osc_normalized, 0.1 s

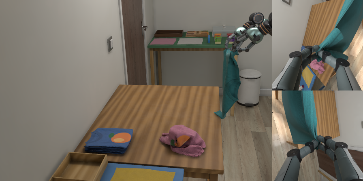R 646 -151 308, 68 19 -70, 73 -19 66, 0, tips 0 -7 146, 12 6 147, -12 7 147. L 655 154 390, 74 -17 -65, -67 -20 -72, 0, tips 0 8 145, 12 -3 147, -12 -5 147. Base. Camera 929 1756 861, 15 -91 -39, -99 -13 -7

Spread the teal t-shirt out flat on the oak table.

[-0.003, 0.003, -0.088, -0.025, 0.049, 0.011, 0.99, 0.000, 0.000, 0.000, 0.000, 0.000, 0.000, 0.000, 0.000, 0.000, 0.007, -0.002, -0.093, 0.007, 0.040, -0.011, 1.00, 0.000, 0.000, 0.000, 0.000, 0.000, 0.000, 0.000, 0.000, 0.000, 0.000, 0.000, 0.000]
